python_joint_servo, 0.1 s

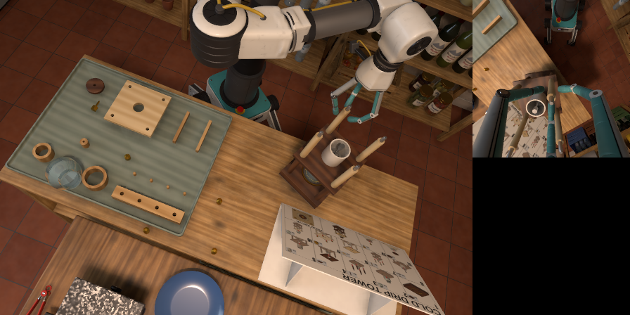R joints 90 39 -87 119 90 -93 17, 509 -91 286, 2 0 -100, 45 89 1, 33, tips 0 -23 200, 20 11 200, -20 11 199. Torso joints 450. Base. Camera 709 -683 1037, -27 31 -91, 50 85 15
arm.servo_j([1.569, 0.679, -1.517, 2.077, 1.564, -1.620, 0.292])
arm.gripper.move(0.033)
arm.move_thumb(0.000, -0.023, 0.200)
arm.move_index(0.020, 0.011, 0.200)
arm.move_middle(-0.020, 0.011, 0.199)
torso.move(0.450)
base.move(0.000, 0.000, 0.000)

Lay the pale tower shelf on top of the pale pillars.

arm.servo_j([1.584, 0.679, -1.505, 2.078, 1.585, -1.633, 0.293])
arm.gripper.move(0.034)
arm.move_middle(-0.020, 0.012, 0.199)
